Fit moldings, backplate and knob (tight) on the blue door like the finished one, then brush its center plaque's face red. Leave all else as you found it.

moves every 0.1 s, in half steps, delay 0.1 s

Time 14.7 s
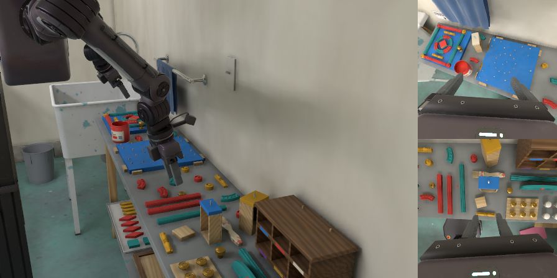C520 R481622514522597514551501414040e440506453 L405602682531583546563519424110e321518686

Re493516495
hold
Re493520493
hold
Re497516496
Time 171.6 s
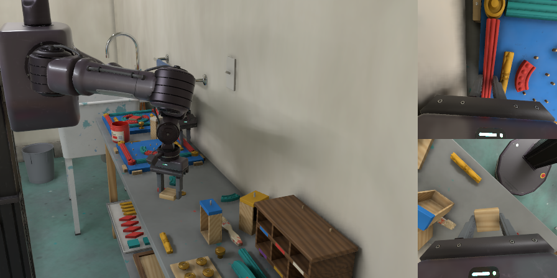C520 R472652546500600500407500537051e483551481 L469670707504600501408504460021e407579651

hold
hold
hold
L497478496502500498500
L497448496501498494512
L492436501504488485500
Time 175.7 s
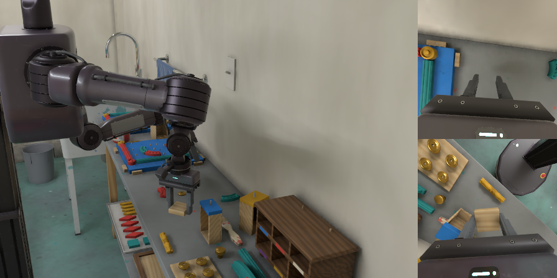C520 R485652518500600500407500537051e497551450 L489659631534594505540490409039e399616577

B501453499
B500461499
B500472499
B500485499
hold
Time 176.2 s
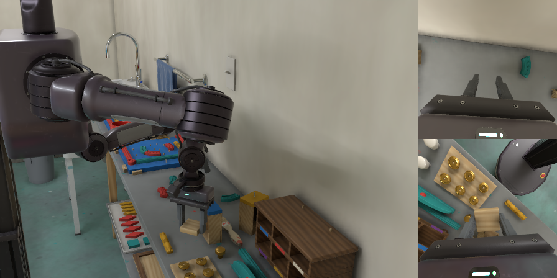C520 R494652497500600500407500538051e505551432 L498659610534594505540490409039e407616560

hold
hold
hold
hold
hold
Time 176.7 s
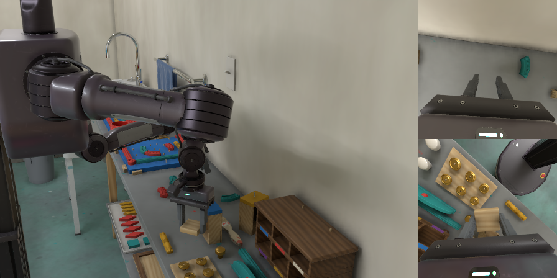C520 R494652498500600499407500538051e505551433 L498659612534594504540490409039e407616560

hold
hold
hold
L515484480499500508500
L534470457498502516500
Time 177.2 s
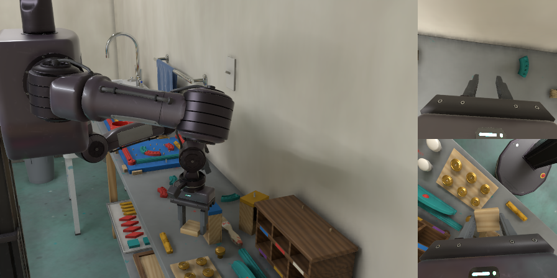C520 R494652497500600500407500538051e505551432 L498659611534594504540490409039e407616560

L555470435497502523500
L567484421496502529500
L567510419496502529500
L560534426496500527500
L544542445497500521500
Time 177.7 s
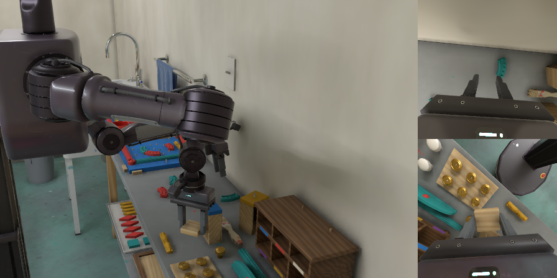C520 R494652497500600500407500538051e505551432 L513656594512599501540496408039e423609563

L529536463498500514500
L511522482
hold
hold
hold
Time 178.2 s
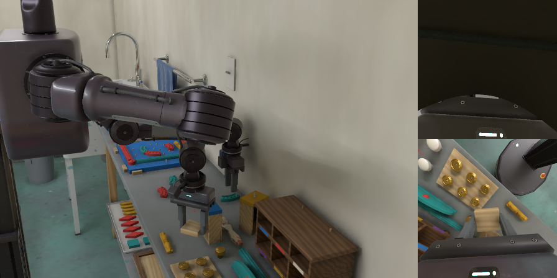C520 R494652497500600500407500538051e505551432 L520663585500600500541500409039e433602566

hold
hold
hold
L496498501
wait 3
L496526503
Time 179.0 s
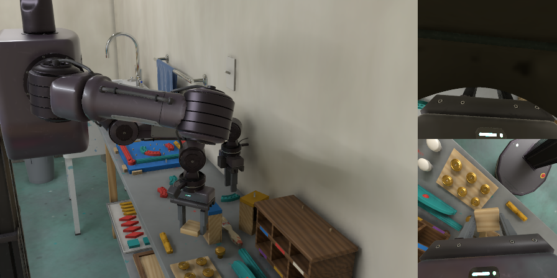C520 R494652497500600500407500538051e505551432 L520664585500600500541500409039e432602566

L496552503
L496554503
L498538500500500500461
L496518501
hold
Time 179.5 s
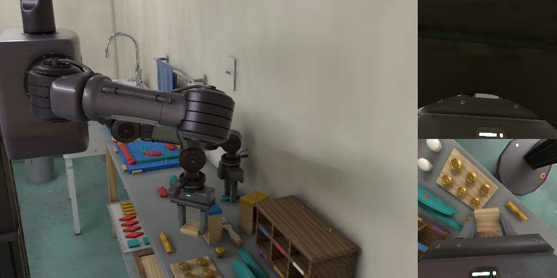C520 R494652497500600500407500538051e505551432 L520675586500600500541500409039e434601567

L496500499
L498500498
hold
L498494498
L497466496500496500500
L497436496500488500500
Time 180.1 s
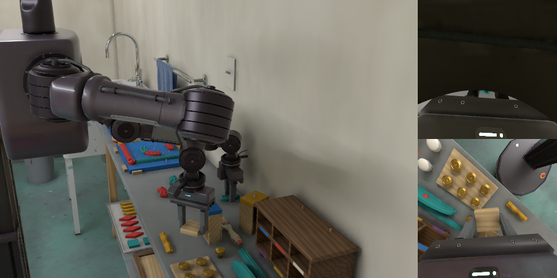C520 R494652497500600500407500538051e505551432 L520675586500600500541500409028e434601568

L493442493500468500500
L490466489500448500500
L492482487500438500500
L492486489500434500500
L490488489500434500500
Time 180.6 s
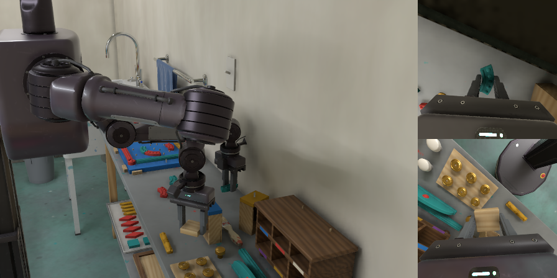C520 R494652497500600500407500538051e505551432 L519663583500600500574500433028e430605562

L490490489500436500500
L492488487500436500500
L492488487500436500500
L492488489500436500500
L492488489500436500500
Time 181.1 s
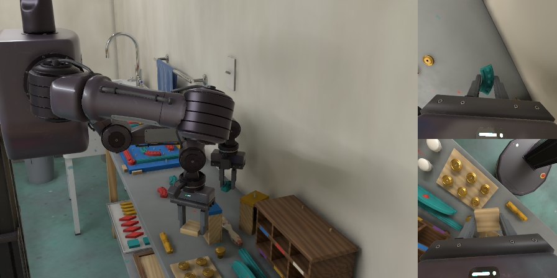C520 R494652497500600500407500538051e505551432 L517660580500600500599500490028e428607560

L490488489500436500500
L490490489500436500500
L490490489500436500500
L490488487500436500500
L492488489500436500500
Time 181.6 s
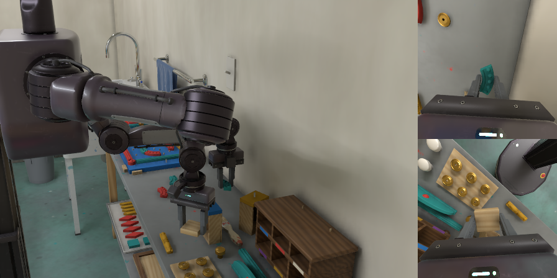C520 R494652497500600500407500538051e505551432 L516657577500600500587500550028e427607559

L492488489500436500500
L489490483500436502500
L484494474500436502500
L473500453500438500500e483512492
L462506433500442500500
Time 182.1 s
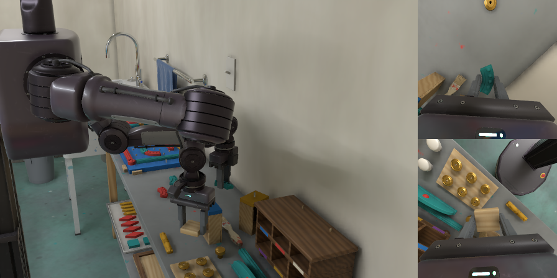C520 R494652497500600500407500538051e505551432 L514655572500600500547500588028e428607559

L459510431500454500500
L467510442500470500500
L481506466500484500500
hold
L498498500
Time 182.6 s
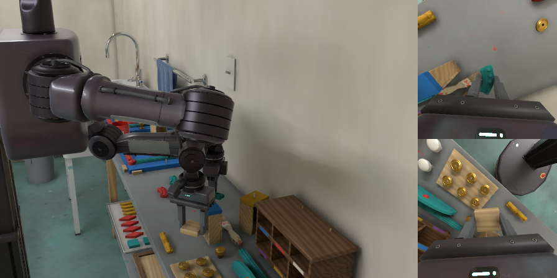C520 R494652497500600500407500538051e505551432 L505658557500600501511499599028e421611557

hold
hold
B500503500
B500509500
B500517500
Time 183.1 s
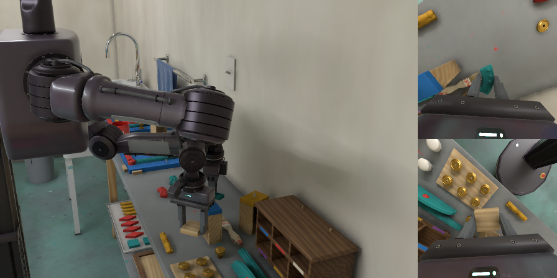C520 R494652498500600500407500538051e504551434 L505658557500600501512499599028e420611559

B500524500
B500530500
B500536500
B500541500
B500547500
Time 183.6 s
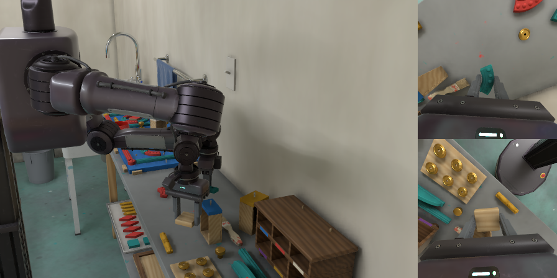C520 R489652511500600500407500538051e499551446 L500658570500600500512500599028e415611571

B500551500
B500556500
B500560501
B500563501
B500565500
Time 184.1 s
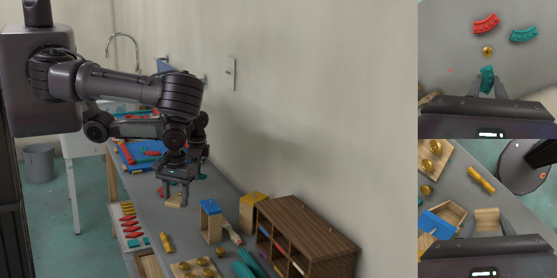C520 R476652541500600500407500538051e485551479 L487658600500600500512500599028e401611604

B500568500
B500570500
B500570500
B500570500
B500570501
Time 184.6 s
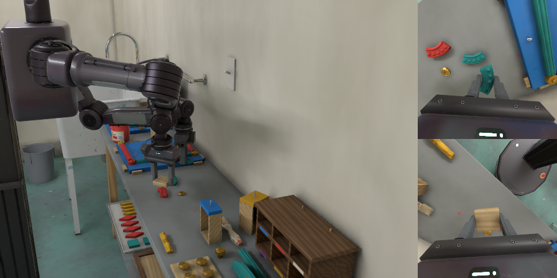C520 R461652576500600500407500538051e470551514 L472658635500600500512500599028e386611639

B500569501
B500567500
B500565500
B500561500
B500558500
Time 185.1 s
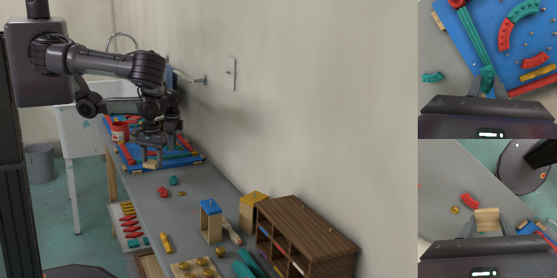C520 R446652610500600500407500537051e455551548 L457658670500600500511500599028e371611673

B500554500
B500549500
B500544500
B500539500
B500533500
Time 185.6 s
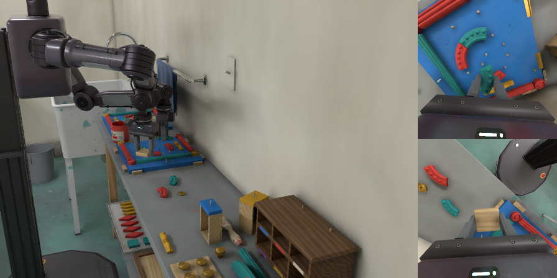C520 R435652636500600500407500537051e445551572 L446658695500600500511500599028e361611697

B500526500
B500519500
B500513500
B500507500
hold
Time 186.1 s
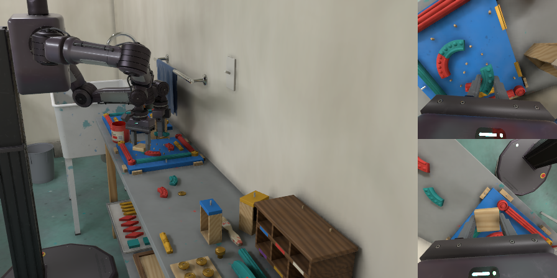C520 R430652646500600499407500537051e441551581 L441658706500600500511500599028e357611706

hold
hold
hold
hold
hold
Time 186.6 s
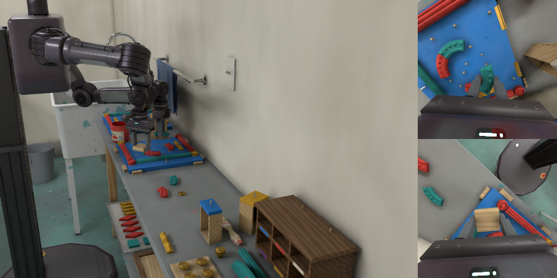C520 R430652646500600500407500537051e441551581 L442658706500600500511500599028e357611706

hold
hold
hold
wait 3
Le497502494
hold
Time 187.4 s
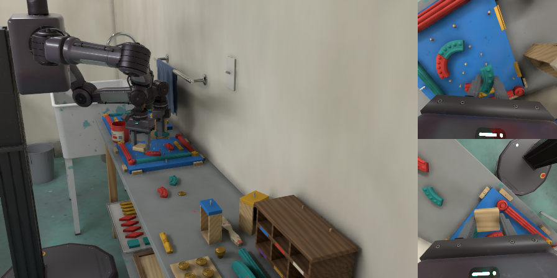C520 R430652646500600500407500537051e441551581 L442658706500600500511500599028e356612706

Le491504491
L498500500
L494512499
L492524501
L492530501500498500500
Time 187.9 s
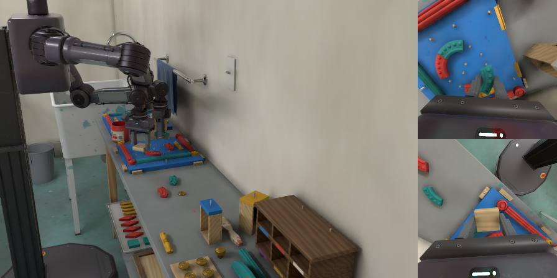C520 R430652646500600500407500537051e441551581 L441660706500600500511500599028e354613704

L492528501
L494524501
L498520498
L497514496
L497506496
